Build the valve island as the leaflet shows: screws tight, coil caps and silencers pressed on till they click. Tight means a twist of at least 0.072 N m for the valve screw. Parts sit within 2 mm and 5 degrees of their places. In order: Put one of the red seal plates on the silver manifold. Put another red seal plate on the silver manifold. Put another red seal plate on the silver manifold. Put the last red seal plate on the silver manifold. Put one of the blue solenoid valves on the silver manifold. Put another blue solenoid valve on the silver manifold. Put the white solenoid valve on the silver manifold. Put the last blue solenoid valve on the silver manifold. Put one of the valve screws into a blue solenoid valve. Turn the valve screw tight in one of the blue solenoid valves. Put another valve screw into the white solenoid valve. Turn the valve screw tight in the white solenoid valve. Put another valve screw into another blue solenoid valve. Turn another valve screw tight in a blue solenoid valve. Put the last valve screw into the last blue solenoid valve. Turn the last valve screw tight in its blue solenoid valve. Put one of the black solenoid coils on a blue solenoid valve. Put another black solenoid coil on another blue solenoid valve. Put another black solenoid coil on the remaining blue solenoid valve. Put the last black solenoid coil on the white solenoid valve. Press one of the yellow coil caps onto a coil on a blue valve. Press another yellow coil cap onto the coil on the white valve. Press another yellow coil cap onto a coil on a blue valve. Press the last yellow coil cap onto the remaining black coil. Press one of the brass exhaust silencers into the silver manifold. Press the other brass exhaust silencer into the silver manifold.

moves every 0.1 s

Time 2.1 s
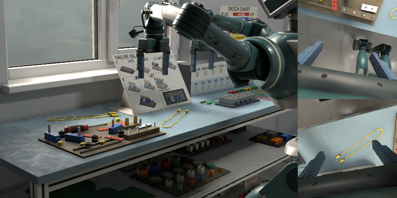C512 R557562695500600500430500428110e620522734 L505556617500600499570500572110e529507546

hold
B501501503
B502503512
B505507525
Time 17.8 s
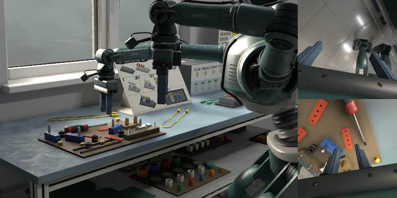C512 R461600655500600500446500584035e524541695 L510556522501600500508500600110e574507483

hold
R500511500
R500523499
R500531500
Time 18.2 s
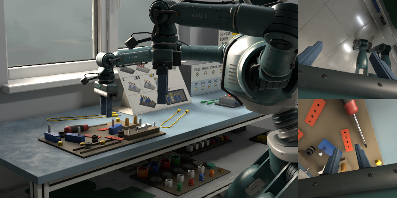C512 R461605655500600500446500584035e524543695 L510556522501600500508500600110e574507483

R500532500
R500526500
R499517500
R500508500
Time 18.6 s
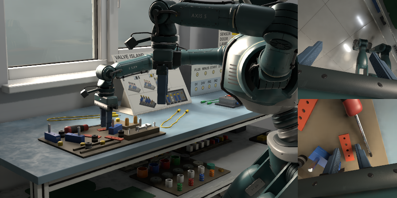C512 R460616655500600500446500584035e524549694 L510556522501600500508500600110e574507483

hold
hold
R500500500500500500465
hold
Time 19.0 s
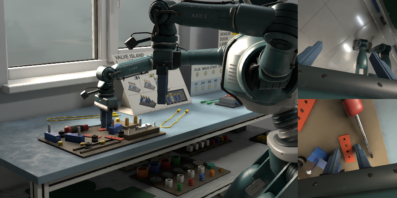C512 R461616655500600499446500584030e524549694 L510556522501600500508500600110e574507483

hold
hold
hold
hold
R500485500
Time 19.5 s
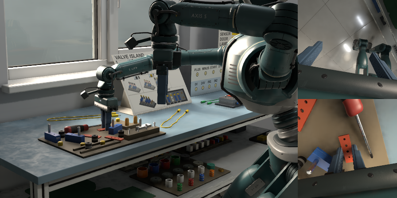C512 R461616655500600499446500584021e524549694 L510556522501600500508500600110e574507483

R501470501500502500500
R508460507500511500500
R517458514500521500500
R528470525500529499500
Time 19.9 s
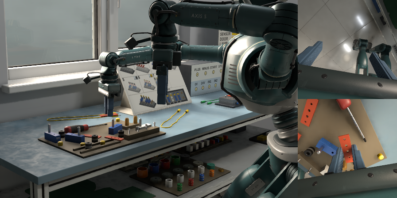C512 R464600658499600500461500592021e527541701 L510557522501600500508500600110e574507483

R539485534500534499500
R544495538500535499500e537493548
R545498539500535499500
R545500539500536499500
